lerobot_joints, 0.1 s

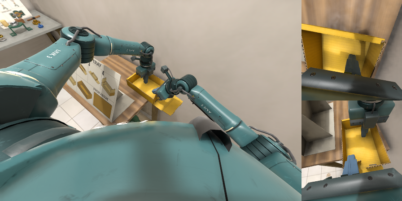R joints 43 7 -64 85 -130 57 -12, 455 148 75, 20 65 -73, 96 -28 1, 0. L joints 79 28 -110 57 -84 68 96, 556 245 15, -6 2 -100, 92 -39 -7, 0. Torso joints 398. Base. Head 22 56. Camera 92 26 554, 52 21 -83, 37 -93 0
{"right_j1.pos": 43.5, "right_j2.pos": 6.9, "right_j3.pos": -64.4, "right_j4.pos": 85.1, "right_j5.pos": -129.8, "right_j6.pos": 56.7, "right_j7.pos": -12.5, "right_grip.pos": 0, "left_j1.pos": 78.9, "left_j2.pos": 27.8, "left_j3.pos": -109.8, "left_j4.pos": 57.0, "left_j5.pos": -83.9, "left_j6.pos": 67.7, "left_j7.pos": 96.2, "left_grip.pos": 0, "t1.pos": 397.9, "forward.pos": 0.0, "left.pos": 0.0, "turn_left.pos": 0.0, "pan.pos": 21.8, "tilt.pos": 56.1}

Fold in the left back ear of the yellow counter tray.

{"right_j1.pos": 38.6, "right_j2.pos": 15.8, "right_j3.pos": -62.1, "right_j4.pos": 95.1, "right_j5.pos": -128.3, "right_j6.pos": 51.9, "right_j7.pos": -13.3, "right_grip.pos": 35, "left_j1.pos": 77.5, "left_j2.pos": 27.0, "left_j3.pos": -109.9, "left_j4.pos": 55.3, "left_j5.pos": -83.7, "left_j6.pos": 66.8, "left_j7.pos": 95.2, "left_grip.pos": 0, "t1.pos": 397.0, "forward.pos": 0.2, "left.pos": 0.1, "turn_left.pos": 0.0, "pan.pos": 21.8, "tilt.pos": 56.1}
